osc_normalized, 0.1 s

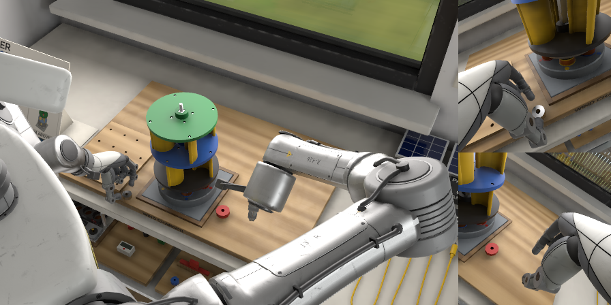R 539 104 139, -10 15 -98, 83 56 0, 23, tips 14 24 134, 16 78 136, 7 46 80, -11 43 71. L 362 395 39, 11 -24 -96, -92 -39 0, 20, tips 16 -25 122, 17 -76 124, 7 -47 80, -11 -43 72. Camera 39 -471 1086, 42 56 -72, 80 -60 0

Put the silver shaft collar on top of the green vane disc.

[0.000, 0.000, 0.000, 0.000, 0.000, 0.000, 0.57, 0.000, 0.000, 0.000, 0.000, 0.000, 0.000, 0.000, 0.000, 0.000, 0.000, 0.000, 0.000, 0.002, -0.005, -0.003, 0.000, 0.000, 0.000, 0.60, 0.000, 0.000, 0.000, 0.004, 0.007, 0.001, 0.000, 0.000, 0.000, 0.000, 0.000, 0.000]
